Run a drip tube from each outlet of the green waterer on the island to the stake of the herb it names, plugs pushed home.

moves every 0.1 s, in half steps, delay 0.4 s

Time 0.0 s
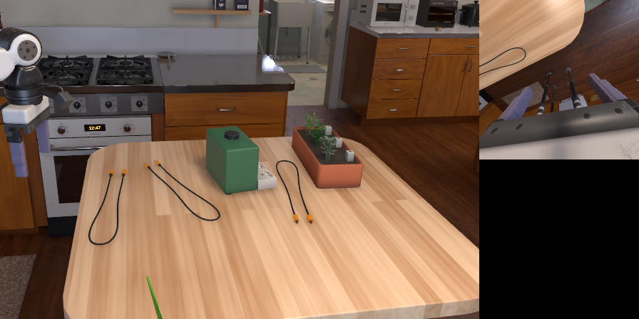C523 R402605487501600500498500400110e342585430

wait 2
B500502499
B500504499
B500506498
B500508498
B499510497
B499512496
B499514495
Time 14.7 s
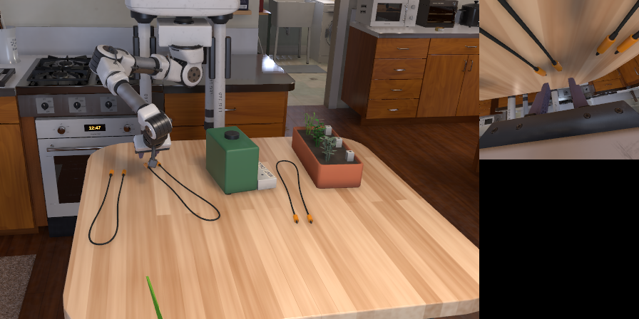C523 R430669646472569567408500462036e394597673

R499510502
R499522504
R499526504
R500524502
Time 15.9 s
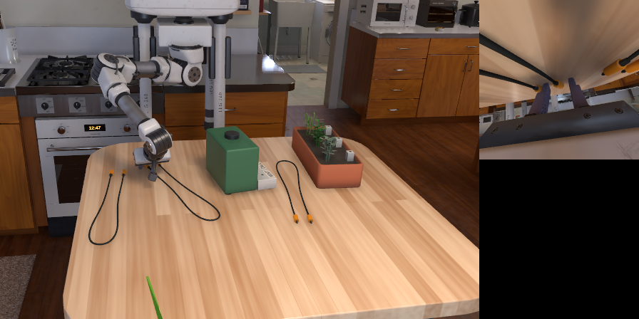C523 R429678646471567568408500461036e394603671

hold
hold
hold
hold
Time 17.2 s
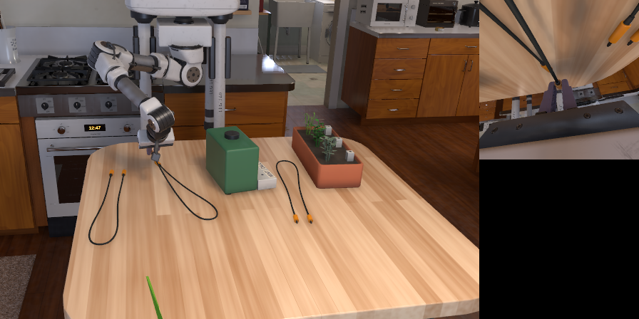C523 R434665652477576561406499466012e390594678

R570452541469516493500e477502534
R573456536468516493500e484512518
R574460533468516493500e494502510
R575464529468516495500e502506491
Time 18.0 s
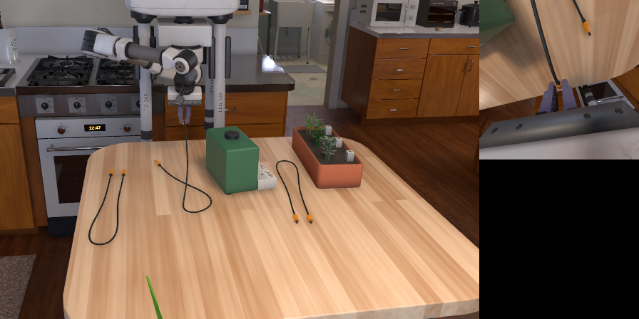C523 R461645670496597524401499487012e381586695

R578482500465518500500e566492424
R578488491464516503500e583486420
R579494485464516503500e598486419
R579502477464518503500e610476428
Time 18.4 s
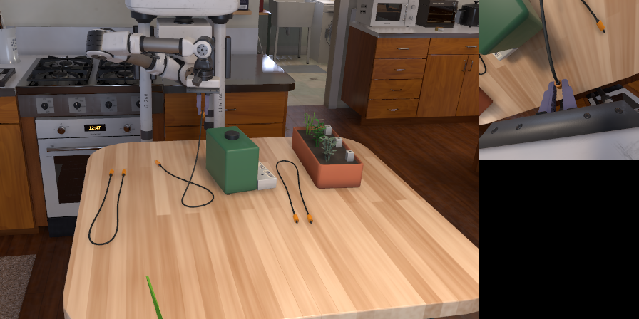C523 R477639674500600500400500498012e386586687

R576508467462518505500e619472438
R572518458463516507500e623482445
R566528451463516509500e623506445
R557542445465516509500e613510456
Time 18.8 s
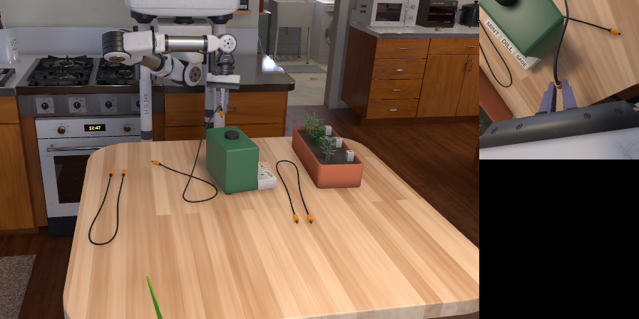C523 R493637673497597475401500510012e403583671

R545556442467514508500e603506473
R531570441471512509500e584508480
R517576444477510508500e566522482
R504568456487506505500
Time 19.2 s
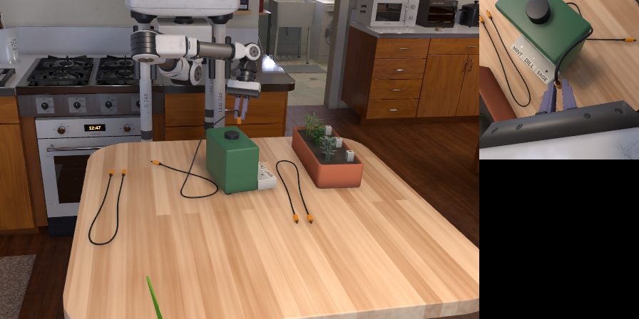C523 R509641664488587451403499523012e429580660

R495550472
R495528487
hold
hold
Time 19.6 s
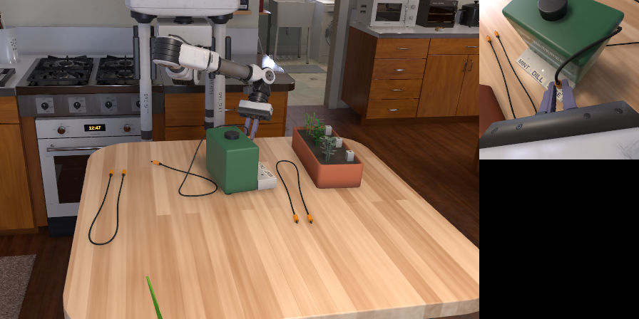C523 R515655653479575437405500531012e448583655

hold
R500510498
R501520498
R504522499
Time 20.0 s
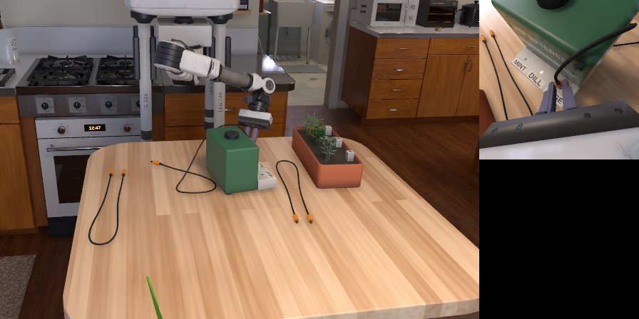C523 R515660650479574437405500532012e449586654

R502516500
R500514500
R500516500
R500522500501500498500
R500526500505500497500
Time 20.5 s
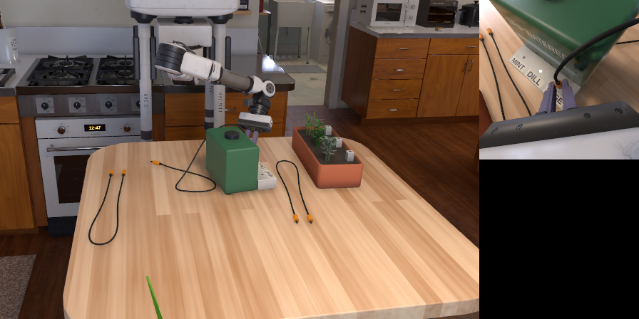C523 R515663650478574437405500532012e450587653

R500528498508500498500
R500530498510500498500
R500526498
hold
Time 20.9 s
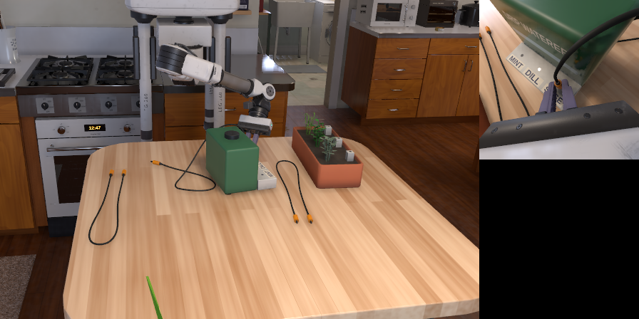C523 R515665650479574436405500532012e451589652

R500516500504500501500
R500508500502500501500
R500502500
R500498500500498500500
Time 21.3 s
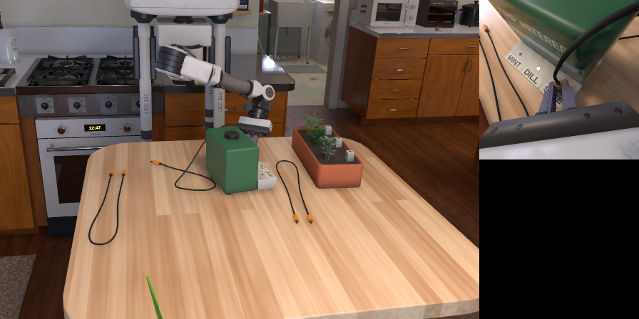C523 R515667650479575437405501532012e451590652

R500496500
hold
hold
R500500500
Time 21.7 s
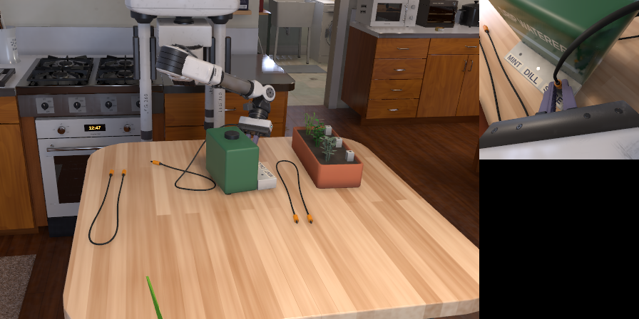C523 R515667650479575437405500532012e451589652

hold
hold
hold
R500500500500500500519
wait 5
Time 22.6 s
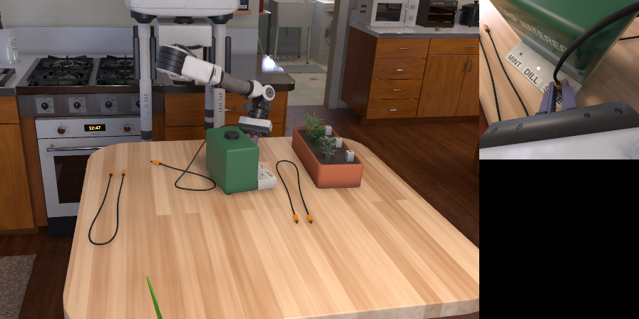C523 R515667650479574437405500532012e451589652

R501492506
R507474521
R511454536502500500510
R512440549504498499500
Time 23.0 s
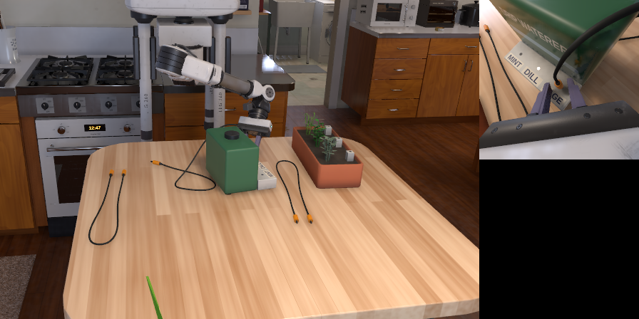C523 R515667650479574436405500532031e451589652

R505432552510492498500
R488432552521484495500
R470440546529478493500e402498513
R453454534535476491500e376524514
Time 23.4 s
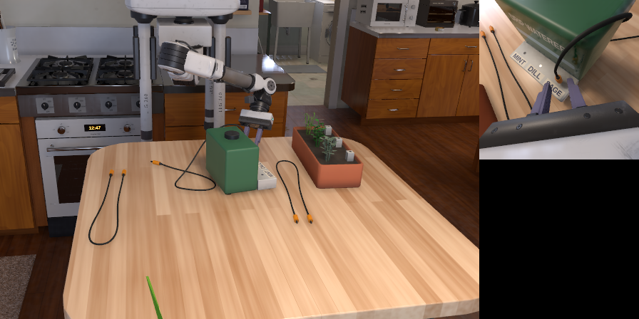C523 R517660655480575437405500531031e452586653

R441468520537474493500e365542520
R434478510536474495500e364556525
R429488505534474496500
R426496501534476498500e382552547
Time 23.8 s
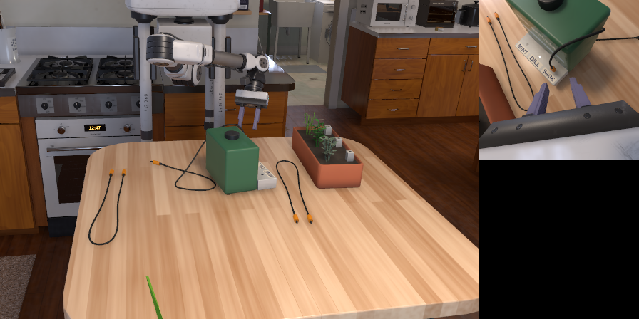C523 R513647666490585448402500519041e442582656

R425502496535476500500e393536559
R424504492535476502500e411538557
R421508490534474504500e428542550
R421512488534474506500e439520552
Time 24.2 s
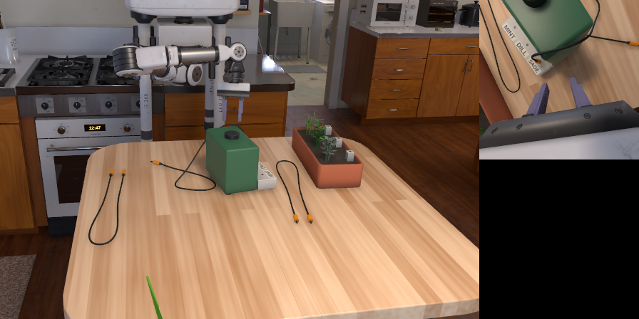C523 R499642667500595470400500500041e414593660

R421516486532476507500e448490558
R420518484533476508500e460484549
R418522485533474510500e473480540
R418526483533474510500e485466532
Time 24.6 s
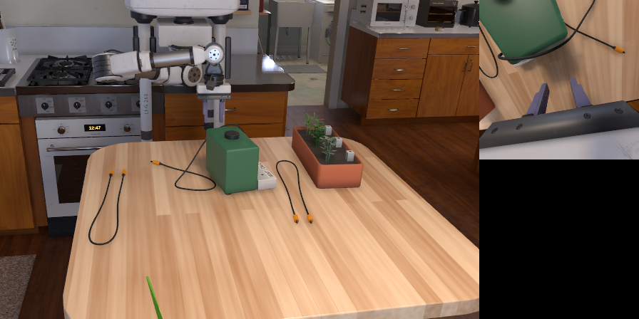C523 R482644665501600495402500482041e394601671

R417530481532474513500e495468520
R419532481530474515500e503476505
R421538480531472517500e513478493
R423546480531472519500e516492482
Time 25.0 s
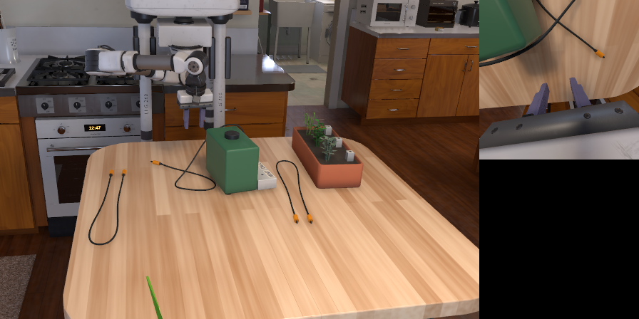C523 R466648661494598518406500465041e385599682

R428554483529472520500e520512471
R437566485528472520500e530508462
R452568487523476519500e532504461
R471558493513486513500e523512470
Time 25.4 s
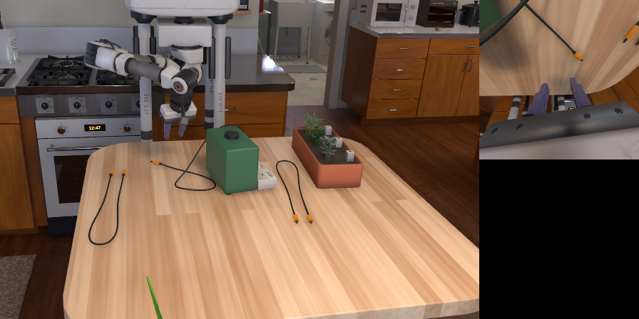C523 R449655657478590537415500448041e385594684

R489542497505494505500
R496522499
hold
hold
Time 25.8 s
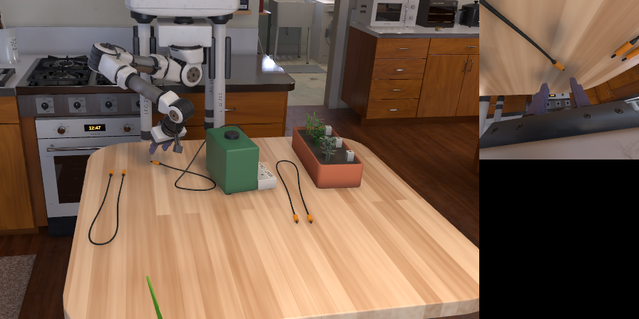C523 R437668653458578547425500434041e391595677

hold
R502510501
R504520501500498500500
R504524501e508506490
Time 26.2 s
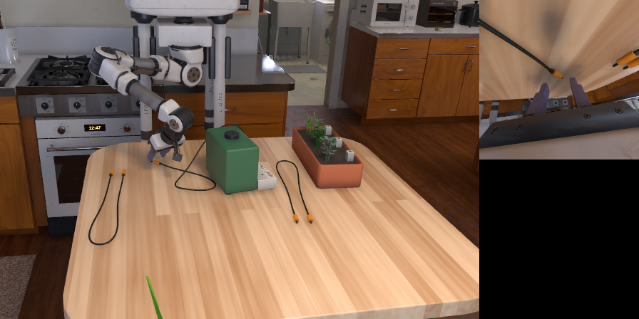C523 R436673653457577548426500433041e392598675

R502522500e510496491
R500520500e511490493
R500516500e511490493
R500508500e507492496
hold
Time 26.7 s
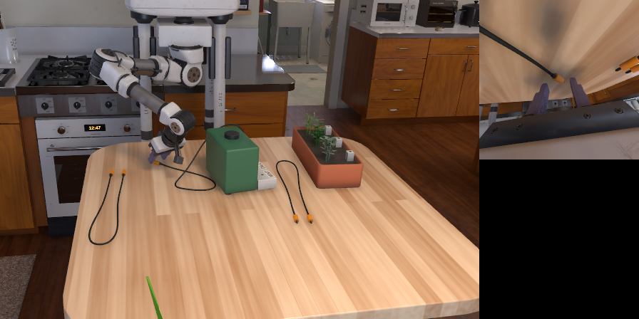C523 R436676653456577547427500432041e392599674

hold
R500504500500500500460
hold
hold
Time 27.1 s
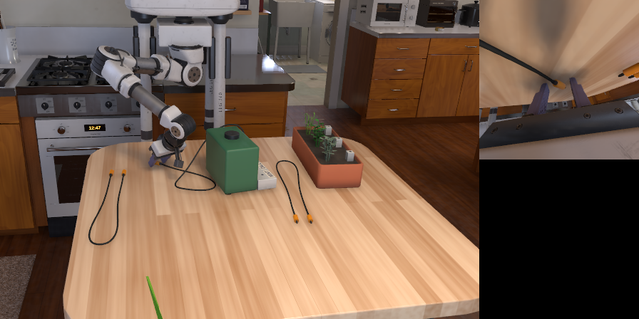C523 R436678653456577547427500432041e394597673

hold
hold
hold
hold
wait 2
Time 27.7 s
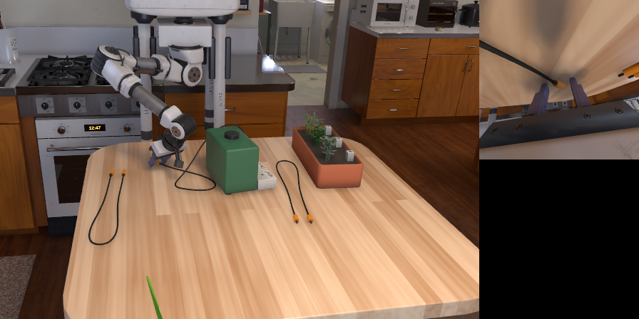C523 R436678653456576547427499432041e395597673

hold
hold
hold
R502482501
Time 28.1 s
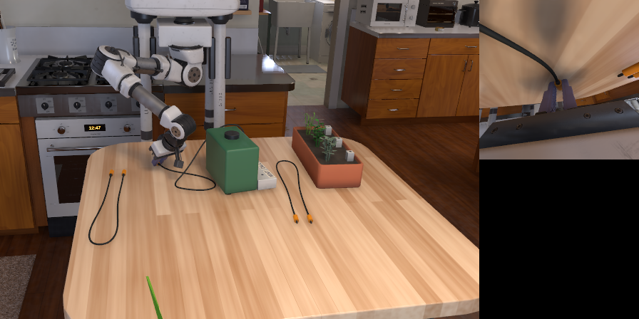C523 R436678653456576547427499432013e395597673

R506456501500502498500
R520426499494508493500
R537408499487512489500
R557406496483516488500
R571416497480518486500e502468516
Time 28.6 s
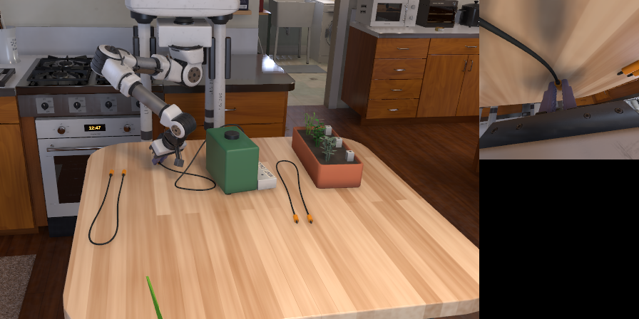C523 R437676653456577547427500432012e394596673

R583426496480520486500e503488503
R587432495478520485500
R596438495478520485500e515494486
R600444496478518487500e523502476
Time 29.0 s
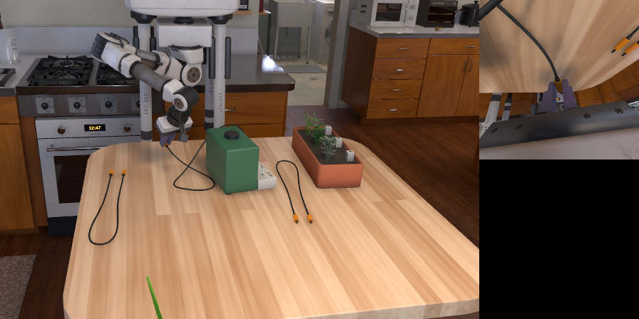C523 R446658653467584543421499439012e394587678

R603452493477518489500
R603456493477520489500e540492470
R606458495475520490500e543496465
R608462494475518490500e549506457
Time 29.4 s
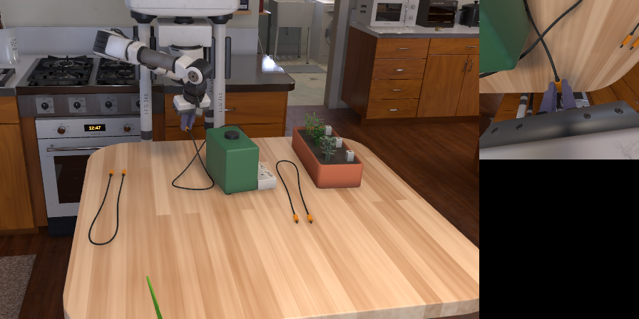C523 R465644653482593532413500451012e395584678

R609466492475518490500e559502457
R609468492475518492500e568502457
R609472492474518494500e576496459
R609474492474518494500e585496461
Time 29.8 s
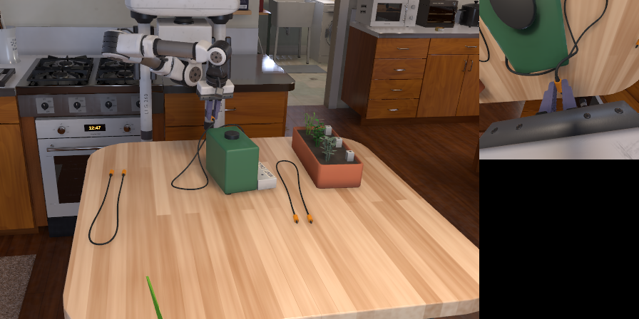C523 R487634653492598517407499463012e404583671

R609476492474518494500e592494465
R609478492474518494500e599498468
R609480492472518496500e605496474
R609484492472518496500e610488486
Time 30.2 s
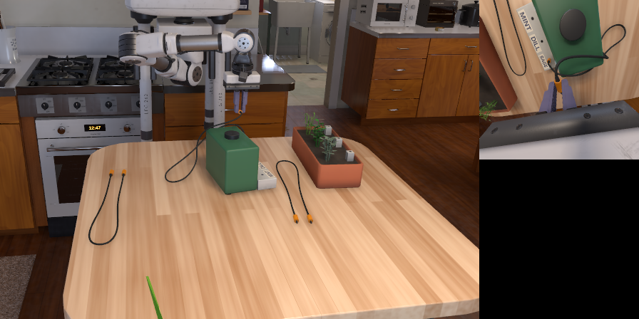C523 R510628652499600500403499476012e419582663

R609486490473518498500e615494491
R606488489473518498500e615494499
R604492487473518500500e614486511
R602494488471516501500e614482522
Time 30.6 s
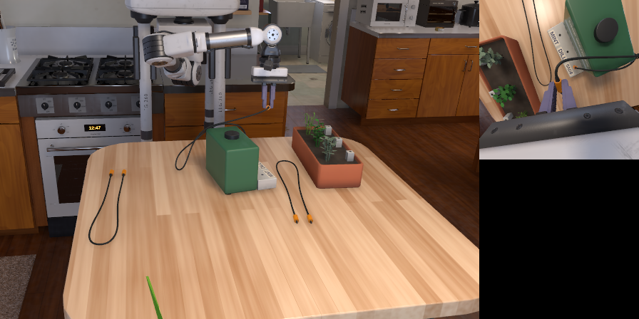C523 R533623651501598482401499489012e439581656

R602498488472516503500
R600502486474518502500
R597508483474518502500
R594512481472518505500
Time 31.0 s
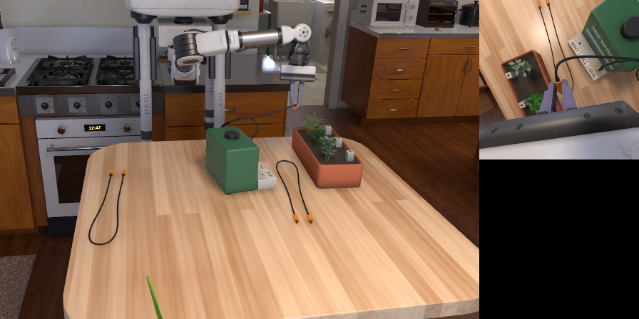C523 R555621649498593464400500503012e464579657

R587520479473516507500
R583526478473516507500
R573536472473516507500
R565546470475516508500
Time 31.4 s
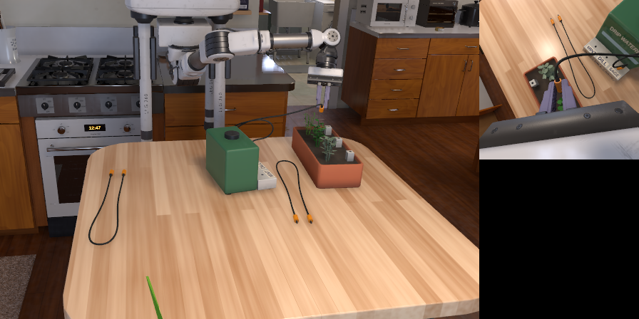C523 R576621647491585448401500516012e488578665

R549562465477516508500
R532572463479514507500
R515568468487508505500
R502552475
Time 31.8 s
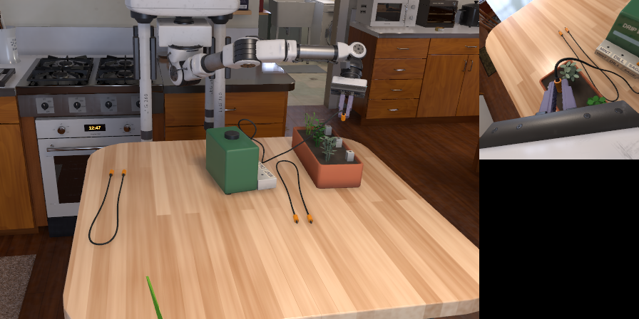C523 R593627643480573435404500529012e511585677

R496528484
R496512493
hold
hold
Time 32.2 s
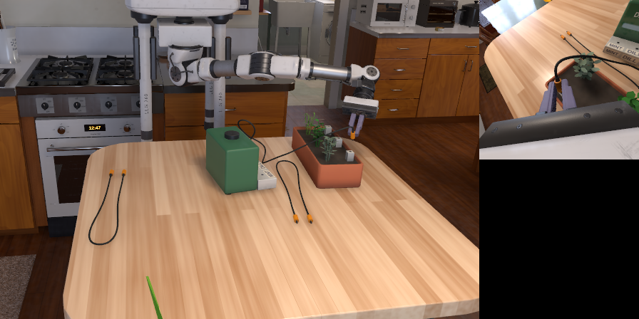C523 R599640637472564429407500537012e525599687

R498510500
R498520500
R498520500
R500514500
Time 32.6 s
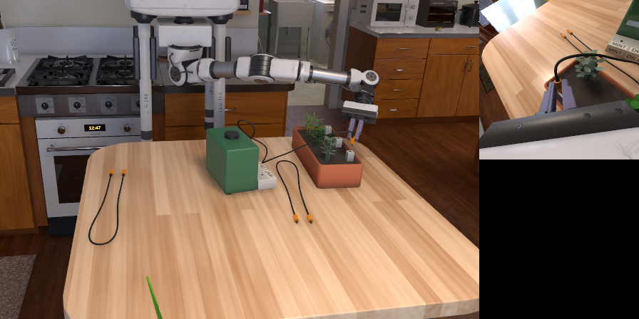C523 R599643636472564429407500537012e525601686

R500510500
R500512502
R500514502
R500518500
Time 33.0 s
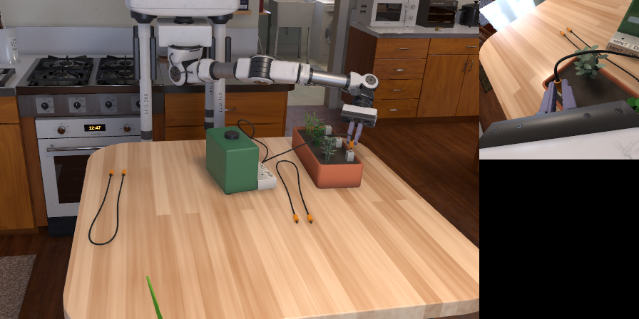C523 R598646636472564429407500537012e525602685

R500532500504500499500
R500544500
R500554502510498500500
R503560505512498499500
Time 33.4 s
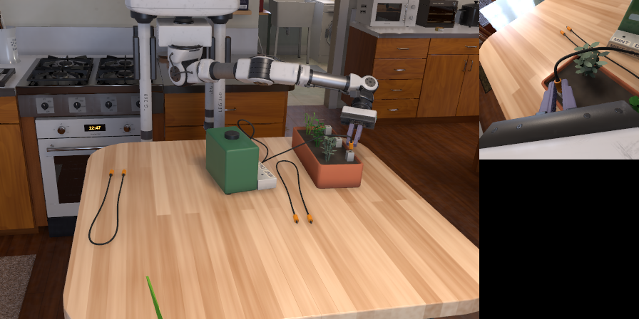C523 R598647636472564429407501537012e525603685

R504554509
R505538513
R507522513507498502500
R507506513505498503500
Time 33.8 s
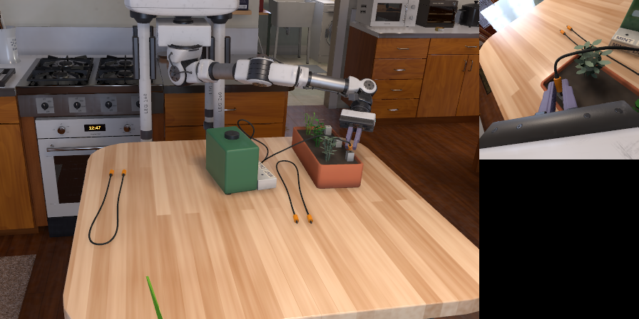C523 R598650634473564428407502538013e525604684

R507494513502498501500
R504488507
R500486500500500500500
hold
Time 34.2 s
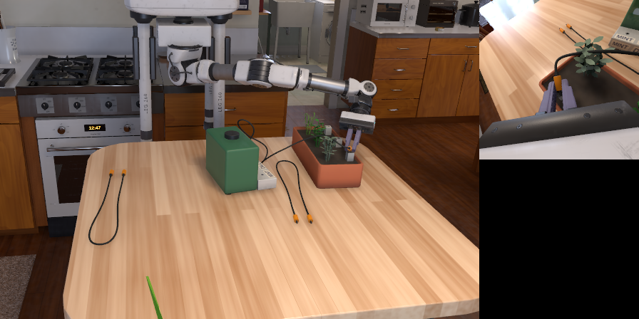C523 R598651635472564429407500537012e525605684

hold
hold
R498474500
R495446497
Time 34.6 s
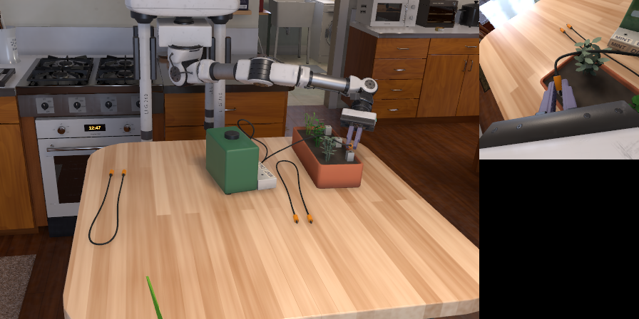C523 R598649636472565429407500537012e525603685

R483414488
R467400475500502500500
R444406458
R425428446502506500500
R411454439507514496500
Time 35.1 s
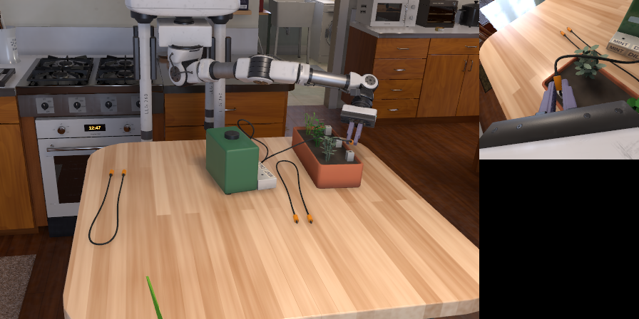C523 R598644636472565429407500537012e525601685

R408476434511522495500
R408498434513528493500
R408512434515532492500
R408524436514532490500
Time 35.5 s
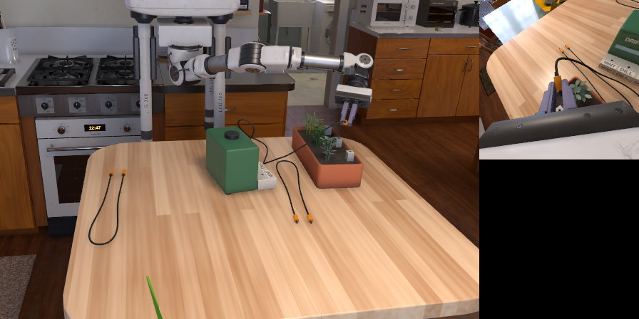C523 R588626628471565430408500538012e515589678

R409532438514532488500
R414540441514532488500
R418546442514532488500
R421554445511530487500
